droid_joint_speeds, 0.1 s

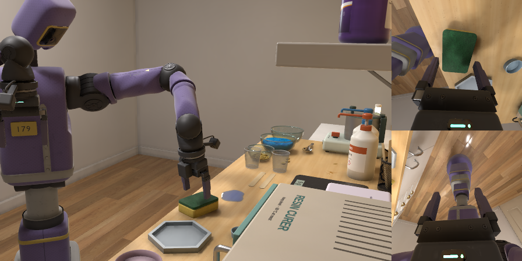R joints 115 15 -89 86 -70 98 -108, 353 3 236, 0 0 -100, 0 -100 0, 68. L joints -40 110 17 94 95 -67 -50, 305 402 61, -8 16 -98, 91 42 0, 68. Torso joints 410. Camera 1178 91 438, -92 32 -23, 33 94 2

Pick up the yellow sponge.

[0.00, 0.00, 0.00, 0.01, 0.00, 0.00, 0.00, 0.00, -0.33, 0.05, 0.03, -0.06, -0.02, 0.29, 0.05, 0.00, 0.000]
